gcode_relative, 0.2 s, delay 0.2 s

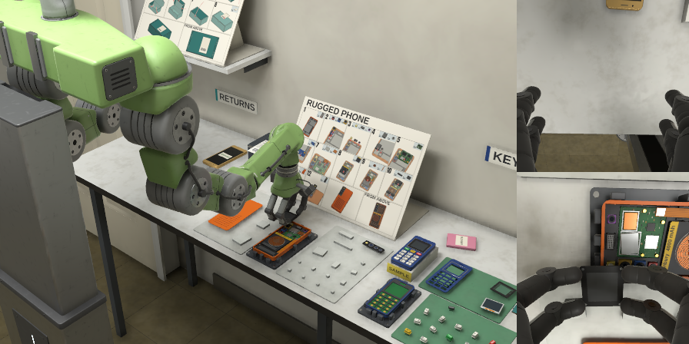R 564 -102 29, 1 1 -100, -100 -6 -1, 36, tips 18 -27 130, 18 25 130, -18 25 130, -18 -26 130. L 532 357 163, 0 0 -100, 0 -100 0, 126, tips 18 74 147, 18 -74 147, -18 -74 147, -18 74 147. Base. Camera -617 -1088 1077, 63 59 -50, 66 -75 -3

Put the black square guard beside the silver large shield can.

T1 G91 G1 X-10.4 Y-14.5 Z-1.8 A0.2 B0.0 C-0.3 S21.1
T2 G91 G1 X-0.2 Y-0.4 Z0.2
